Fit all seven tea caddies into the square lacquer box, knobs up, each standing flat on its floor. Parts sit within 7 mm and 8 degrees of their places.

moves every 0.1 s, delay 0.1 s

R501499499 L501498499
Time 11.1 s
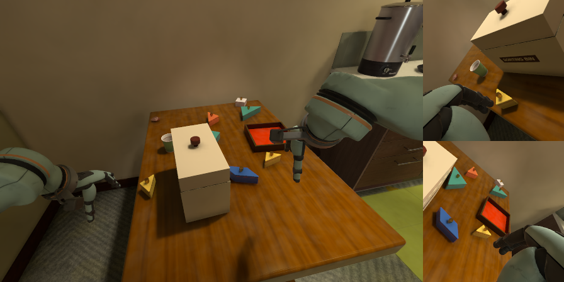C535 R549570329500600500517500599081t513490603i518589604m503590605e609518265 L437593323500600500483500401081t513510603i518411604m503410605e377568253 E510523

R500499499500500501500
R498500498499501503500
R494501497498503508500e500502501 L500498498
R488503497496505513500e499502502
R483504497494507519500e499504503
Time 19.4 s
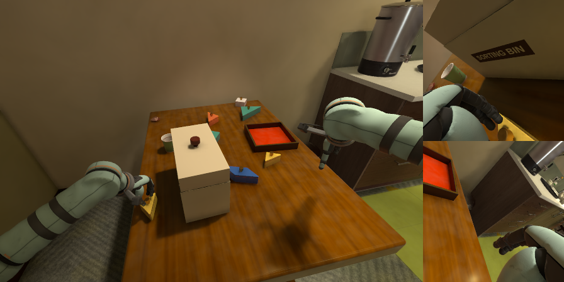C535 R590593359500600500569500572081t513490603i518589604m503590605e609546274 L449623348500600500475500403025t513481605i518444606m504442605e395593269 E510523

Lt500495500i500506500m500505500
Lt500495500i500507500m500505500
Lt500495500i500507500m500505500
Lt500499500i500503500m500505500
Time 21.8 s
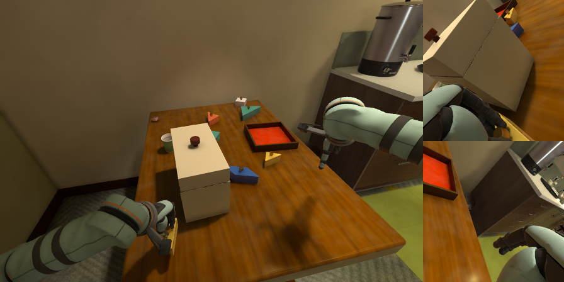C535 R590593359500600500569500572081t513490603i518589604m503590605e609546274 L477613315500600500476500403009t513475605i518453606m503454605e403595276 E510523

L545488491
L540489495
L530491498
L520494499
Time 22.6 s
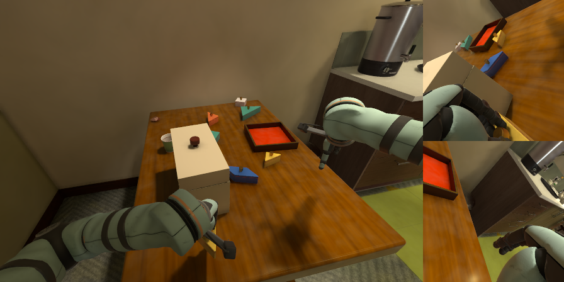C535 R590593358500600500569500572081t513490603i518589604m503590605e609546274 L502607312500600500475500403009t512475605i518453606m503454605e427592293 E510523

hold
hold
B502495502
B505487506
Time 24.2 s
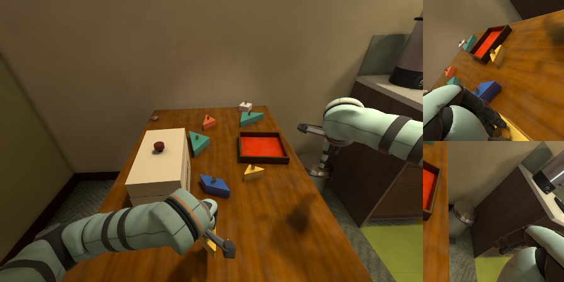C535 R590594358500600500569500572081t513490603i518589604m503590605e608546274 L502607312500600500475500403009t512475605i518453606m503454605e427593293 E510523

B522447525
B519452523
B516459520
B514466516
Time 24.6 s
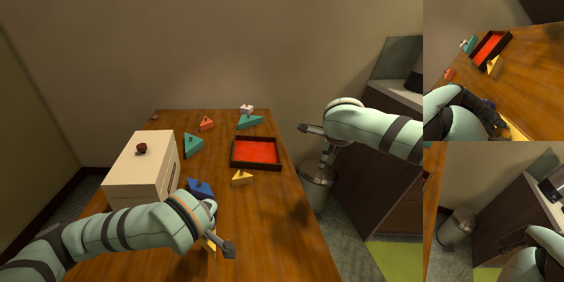C535 R590594358500600500569500572081t513490603i518589604m503590605e608546274 L501607312500600500475500403009t512475605i518453606m503454605e426593293 E510523

B510474512
B507483508
R498497498 B503492504
B500495503
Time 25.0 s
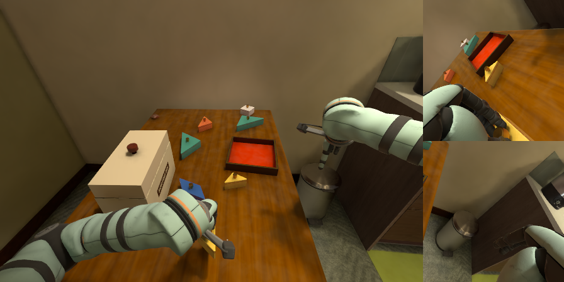C535 R589594358500600500569500572081t513490603i518589604m503590605e607546274 L501607312500600500475500403009t512475605i518453606m503454605e426592293 E510523

B499490506
B499481511
B498472517
B498463522
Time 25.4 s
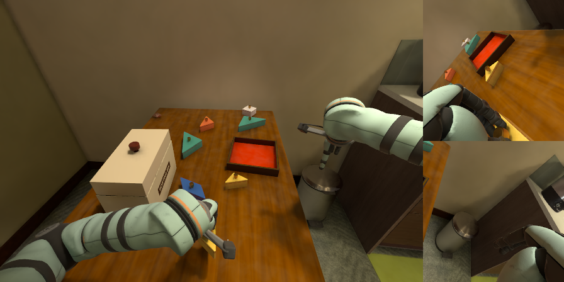C535 R591593358501600500569500572081t513490603i518589604m503590605e611546274 L502607312501600500475500403009t512475605i518453606m503454605e429592293 E511523

B498455527
B498449531
B498444534
B497439537
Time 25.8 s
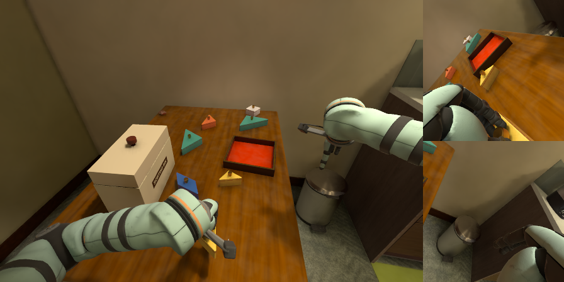C535 R590593358500600500569500572081t513490603i518589604m503590605e609546274 L502607312500600500475500403009t512475605i518453606m503454605e428592293 E510523

B497435540
B498432541
B498431541
B497432541
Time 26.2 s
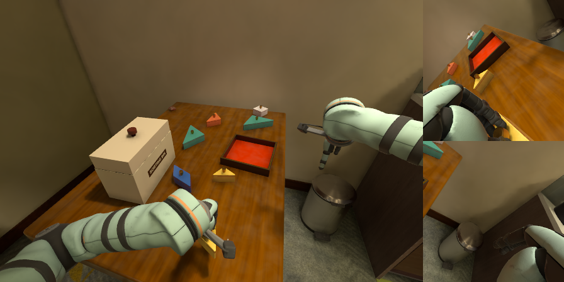C535 R590593359500600500569500572081t513490603i518589604m503590605e609546275 L502607312500600500475500403009t512475605i518453606m503454605e428593293 E511523

B497433541
B498436539
B498440536
B498445533
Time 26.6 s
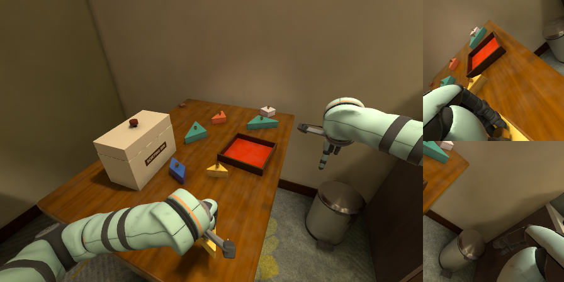C535 R590593359500600500569500572081t513490603i518589604m503590605e608546275 L502607312500600500475500403009t512475605i518453606m503454605e427593293 E510523

B498451530
B498458526
B498466520
B498475515
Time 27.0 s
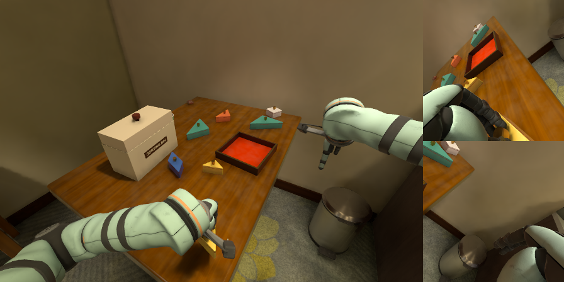C535 R590594359500600500569500572081t513490603i518589604m503590605e608546274 L501607312500600500475500403009t512475605i518453606m503454605e426593293 E510523

B499484510
B500492505
B501494506
B504486515
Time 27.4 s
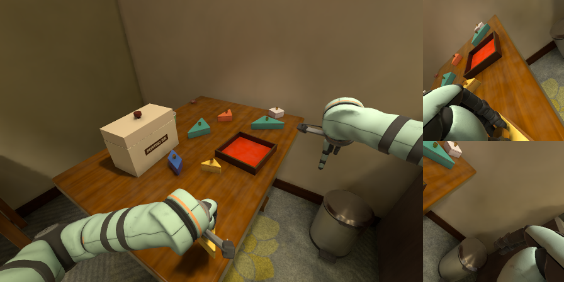C535 R590593359500600500569500572081t513490603i518589604m503590605e608546275 L501607312500600500475500403009t512475605i518453606m503454605e426593293 E510523

B508473528
B512461539
B515451548
Lt502491498 B517445555
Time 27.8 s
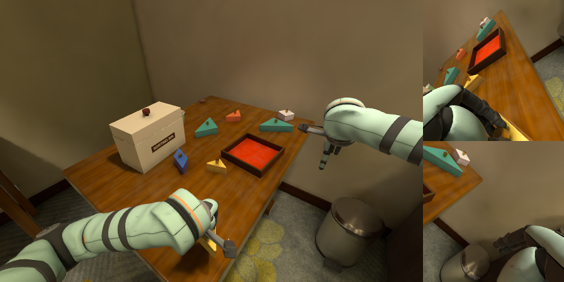C535 R591593359501600500569500572081t513490603i518589604m503590605e611546274 L503607312500600500475500403009t512475605i518453606m503454605e430593293 E511523

B518442560
B519442560
B518443557
B516448553
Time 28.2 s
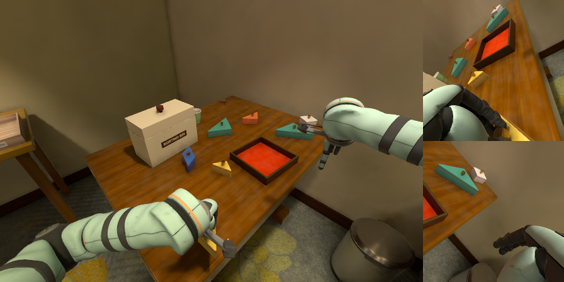C535 R590593359500600500569500572081t513490603i518589604m503590605e608546275 L502607312500600500475500403009t513475605i518453606m503454605e427593293 E510523

B514456545
B511465535
B507476524
B503489511
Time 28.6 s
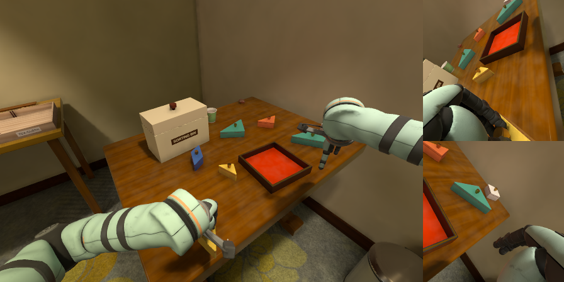C535 R590594358500600500569500572081t513490603i518589604m503590605e607546274 L501607312500600500475500403009t513475605i518453606m503454605e425593293 E510523

B503495505
B508492507
B515484513
B521475520
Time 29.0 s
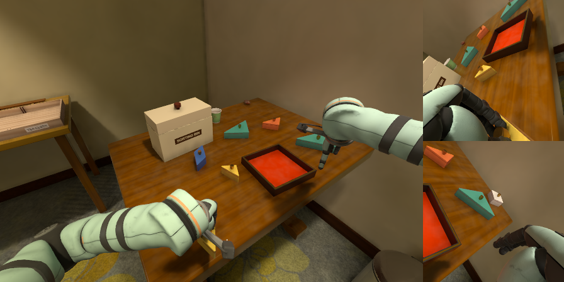C535 R590592359501600500569499572081t513490603i518589604m503590605e610546275 L502607312500600500475500403009t513475605i518453606m503454605e429593294 E511523

B527468526
B533462530
B538458534
B541455538
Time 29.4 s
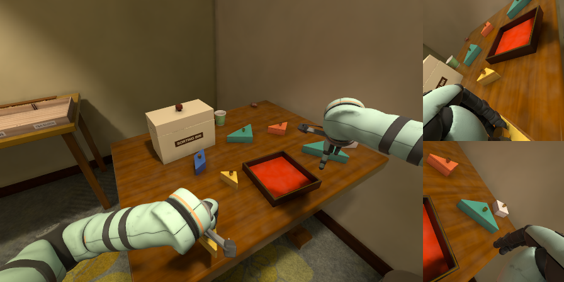C535 R591593359500600500569500572081t513490603i518589604m503590605e609546275 L502607312500600500475500403009t513475605i518453606m503454605e428593293 E510523

B543453540
B544451541
B545450541
B544452540
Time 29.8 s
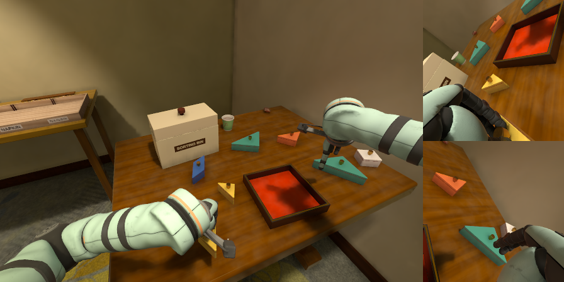C535 R590593359500600500569500572081t513490603i518589604m503590605e609546274 L502607312500600500475500403009t513475605i518453606m503454605e427593293 E510523

B541454537
B537458535
B533463531
B528468526
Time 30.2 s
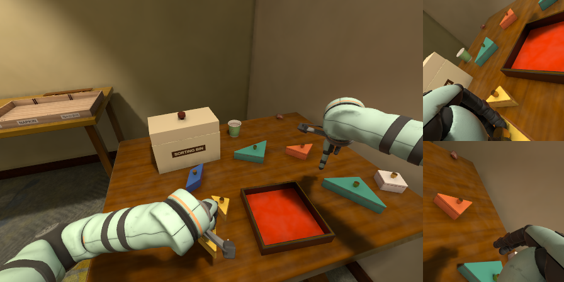C535 R590594358500600500569500572081t513490603i518589604m503590605e608546273 L501607312500600500475500403009t513475605i518453606m503454605e426592292 E510523

B522474521
B516482515
B509490508
hold
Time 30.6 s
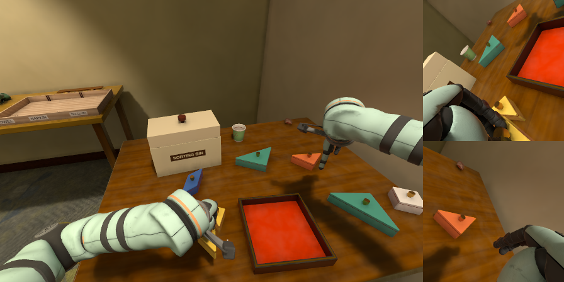C535 R590594358500600500569500572081t513490603i518589604m503590605e608546273 L501607311500600500475500403009t513475605i518453606m503454605e426592292 E510523

hold
hold
hold
hold
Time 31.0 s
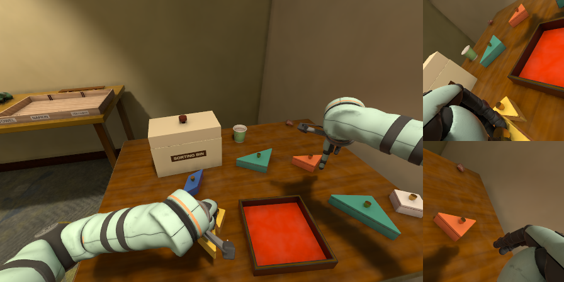C535 R590593358500600500569500572081t513490603i518589604m503590605e609546274 L502607312500600500475500403009t513475605i518453606m503454605e428592293 E511523

hold
hold
hold
hold
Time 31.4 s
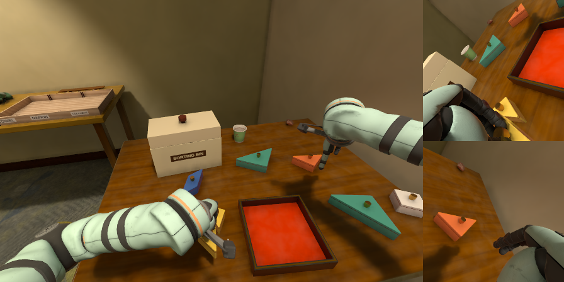C535 R590593358500600500569500572081t513490603i518589604m503590605e609546274 L502607312500600500475500403009t513475605i518453606m503454605e427592293 E510523

B504495504
B513485511
B522474520
B530465527
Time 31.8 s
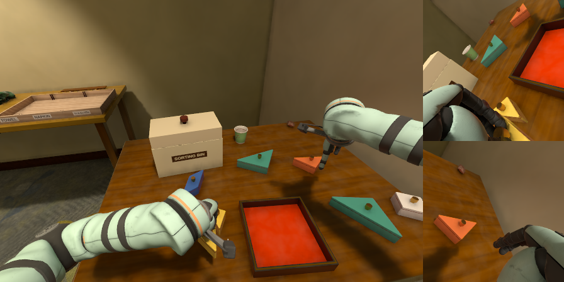C535 R591592359501600500569499572081t513490603i518589604m503590605e611546276 L502607313501600500475501403009t513475605i518453606m503454605e429593294 E511523

B535459531
B536458532
B533462530
B527469524
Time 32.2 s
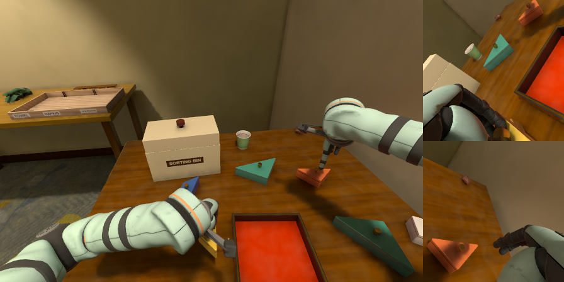C535 R590594359500600500569500572081t513490603i518589604m503590605e608546274 L501607312500600500475500403009t513475605i518453606m503454605e426593293 E510523

B518479516
Lt500491498 B508491507
hold
hold
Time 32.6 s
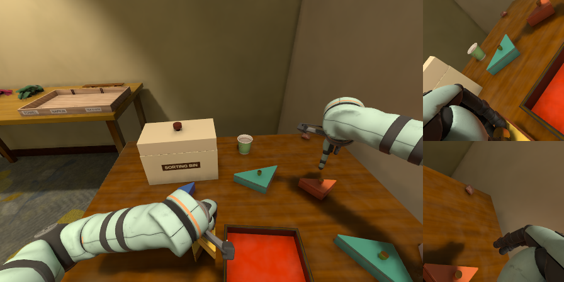C535 R589594358500600500569501572081t513490603i518589604m503590605e607545273 L501607311500600500475500403009t513475605i518453606m503454605e425592291 E510523

hold
hold
hold
hold
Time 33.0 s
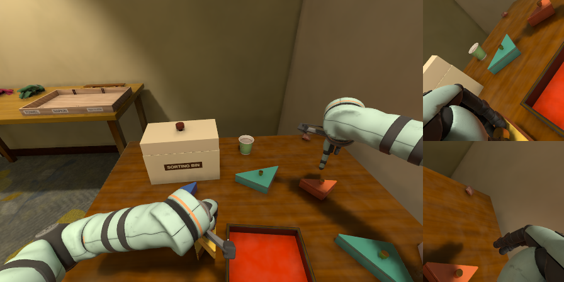C535 R590593359500600500569500572081t513490603i518589604m503590605e609546274 L502607312500600500475500403009t512475605i518453606m503454605e428593293 E511523

hold
hold
E493507
E470528
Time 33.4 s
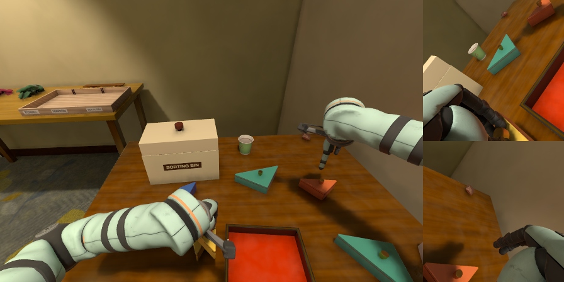C535 R590593358500600500569500572081t513490603i518589604m503590605e609546274 L502607312500600500475500403009t512475605i518453606m503454605e427592293 E510523

E439557
E414581
E408587
E425572
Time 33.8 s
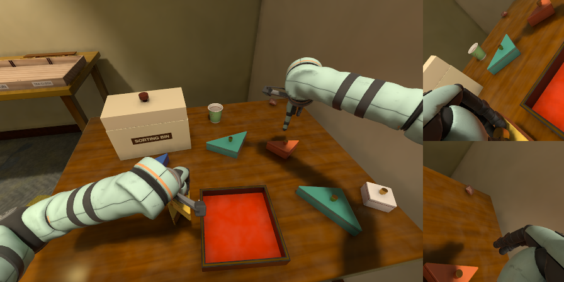C546 R562589374500600500554500584081t513490603i518589604m503590605e597541295 L484602311500600500495500400009t512475605i518453606m503454605e415588277 E499534

hold
hold
hold
hold
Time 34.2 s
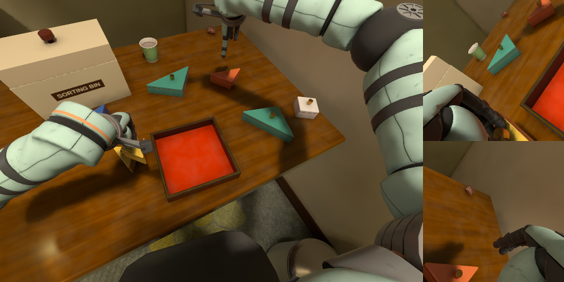C560 R523583387500600500531500595081t513490603i518589604m503590605e576536319 L463597306500600500520500402009t512475605i518453606m503454605e405582257 E484548

hold
Lt502491498
hold
R501500500t500504501i500496501m500496500 L503498499
R501505502500502500500t500510501i500490501m500490500 L511499499
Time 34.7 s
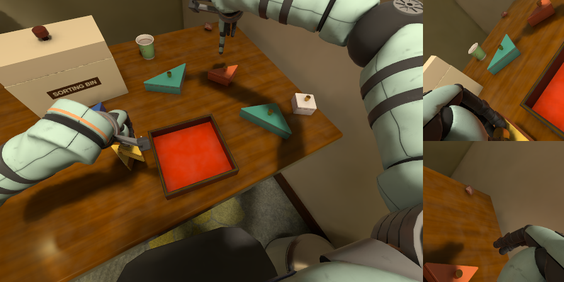C560 R522583387500600500531500595081t513490603i518589604m503590605e576536320 L463597306500600500521500402009t513475605i518453606m503454605e404582257 E484549

R502511504500503500500t500511501i500488501m500488500 L522500499500501500500
R504518507500505500500t500512500i500488500m500488500 L533500500
R505524509500506500500t500511500i500489500m500488500 L541501500501502499500
R506528511501507500500t500512500i500489500m500488500 L547502500501502499500e531492526
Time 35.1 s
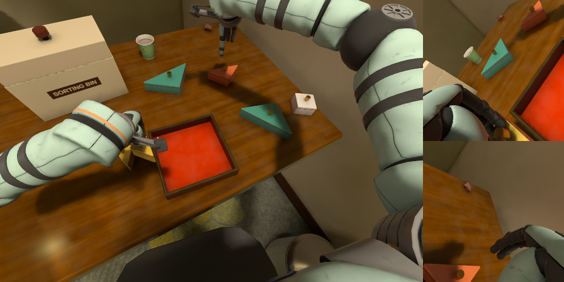C560 R523589390500600499535500594064t513501605i518577606m503578605e574539320 L472598307500600500520500402009t513475605i518453606m503454605e411581263 E484549

R505529511501507500500t500504500i500498500m500498500 L549503499501502499500e535491525
R505528510501506500500t500501500i500499500m500499500 L549503499501502499500e539497520
R504525507501505500500t500499500i500500499m500499500 L549503499501502499500e542502515
R503518504501504500500t500504500i500496500m500497500 L550503499501503499500
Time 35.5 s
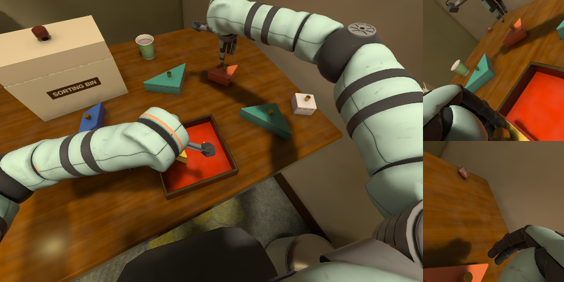C560 R525602395500600500544500590048t513509605i518570606m503571605e567546320 L493600307500600501517501401009t513475605i518453606m503454605e426579273 E484549

R502511502t500501500i500499500m500499500 L548503499e539492513
R500504500i500499500m500499500 L542503498500502499500e531480515
Rt500504500i500497500m500498500 L534502498500502499500e525480512
Rt499500500i500499500m500499500 L524500499e518490505
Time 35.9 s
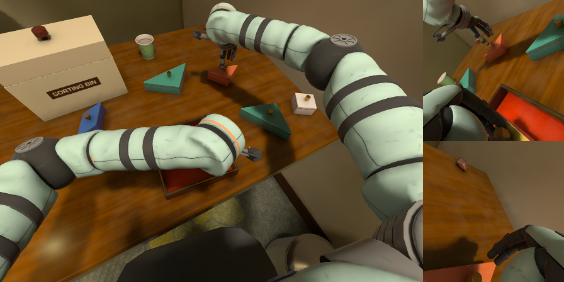C560 R526608397500600500547500588045t513510605i518567605m503569605e564550320 L513603308500600502514502401009t513475605i518453606m503454605e443574280 E484549

Rt500505500i500497500m500498500 L514499499501501499500e511498501
Rt500501500i500501500
Ri501500500 L501498499500500499500
Ri500501500m500499500 L500498499
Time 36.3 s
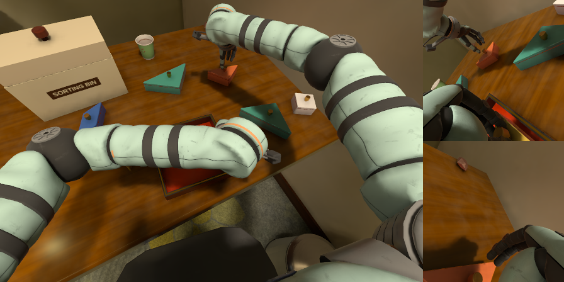C560 R525608397500600500547500588040t513513605i518565605m504567605e564550320 L521604308501600502512502401009t513475605i518453606m503454605e449571281 E484549

hold
hold
hold
R500496497 L498498498
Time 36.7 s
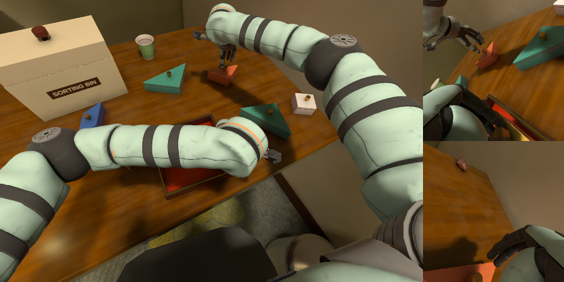C560 R526608397500600500547500588040t513513605i518566605m504566605e564550320 L521604308502600502512502401009t513475605i518453606m503454605e449571281 E484549

hold
R499496497
hold
hold
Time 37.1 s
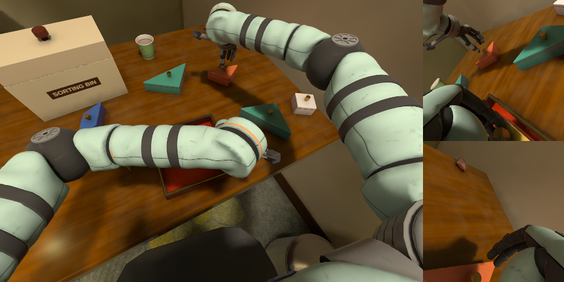C560 R526608396500600500547500588040t513513605i518566605m504566605e565549320 L521604308502600502512502401009t513475605i518453606m503454605e449571281 E484549

hold
R500507499t500505500i500496500m500495500 L499498499499501500500
R500515500i500495500 L499498499498501500500
R500514499t500505500i500495500m500495500
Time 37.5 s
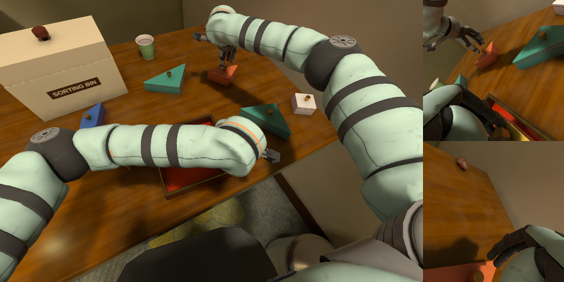C560 R526610397500600500547500588037t513515605i518564605m504564605e564550320 L520604308502600501512501401009t513475605i518453606m503454605e449572281 E484549

R499509498500501500500t500505500i500495500m500495500 L499500499
R500503498t500504500i500495500m500495500 L499504499
R500499498500500500500t500504500i500495500m500495500 L500508499
Rt500505500i500495500m500495500 L503512500
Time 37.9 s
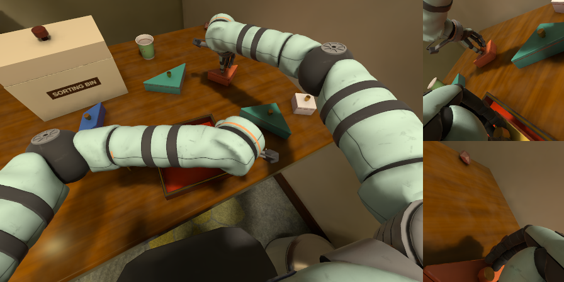C560 R526614397500600500548500588025t513520605i518558605m504558605e563553320 L520605308502600500512500401009t513475605i518453606m503454605e449572281 E484549

Rt500505500i500495500m500495500 L505514501
Rt500505500i500495500m500495500 L504511501
Rt500505500i500495500m500495500 L501507500
Rt500505500i500495500m500495500
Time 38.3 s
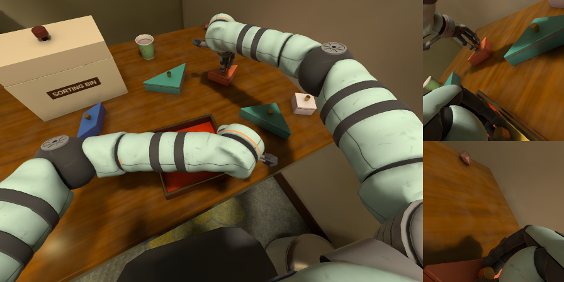C560 R526614397500600500548500588014t513525605i518552605m504552605e563553320 L522611309501600500512500401009t513475605i518453606m503454605e450575280 E484549

Rt500505500i500495500m500494500 L499499498
Rt500502499i500498499m500499499
Rt500506498i500497499m500499499
Rt500509497i500496498m500499498
hold
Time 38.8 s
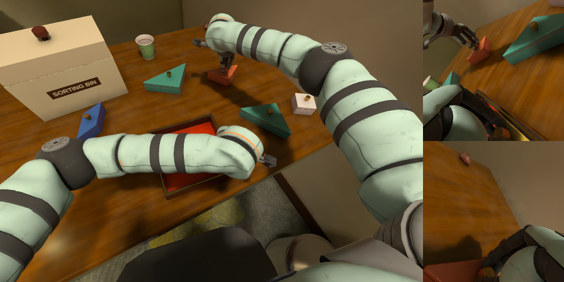C560 R526614397500600500548500588011t513526605i518550606m504549606e563553320 L522612309502600500512500401009t513475605i518453606m503454605e450576279 E484549

Ri499495499m500497499 Lt501493498i499505498m500502499
R499497495500497500500 Lt500498500i500502500m500501500
R498496492500493500500i499495498 L499497499t500501500i500499500m500499500
R497494487500489500500 L499496499t500501500i500499500m500498500
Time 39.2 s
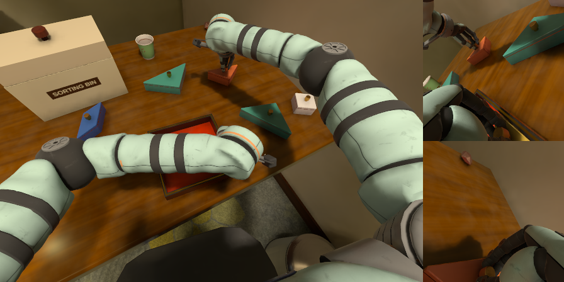C560 R525614396500600500546500589010t513528605i518550606m503550605e564553320 L522612309502600500512500401010t513475605i518452606m503454606e450576279 E484549

R495493483500485500500 L500495498t500502500i500498500m500498500
R494492481500483500500 L500493498t500502500i500497500m500497500
R494490480500481500500 L498491499t500505500i500493500m500493500
R494489480500481500500e521491497 L490489501500499500500t500509499i500488499m500487499
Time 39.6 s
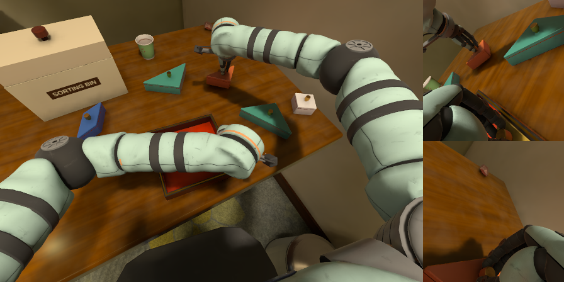C560 R524613390500600500527500596010t513528605i517550605m503549606e573551319 L522611309502600500512500401014t512477605i518450606m503452606e450575280 E484549

R494489480499481500500 L482487503500497500500t500512499i500485499m500485500
R493489480499481500500 L471488506500496500500t500508499m500488500
R493488481500481500500 L461491509500495500500t500503500
R494488481500481500500 L454494510500493500500
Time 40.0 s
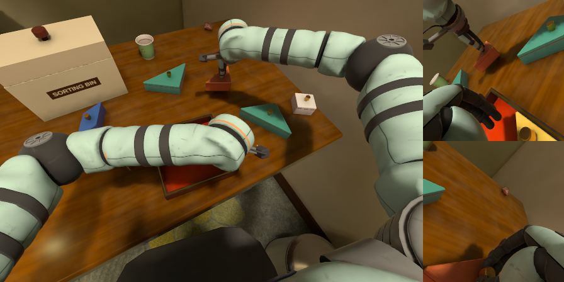C560 R521609382500600500498500600010t513528605i517550605m503549606e583547318 L514606311502600500515500401038t512488604i518436606m503437605e443573280 E484549

R494489480499481500500 L451497511500492501500
R494489480499480500500 L450499512500492501500
R494489480500481500500 L451499512500493501500
R494490480500481500500 L451499512500493501500
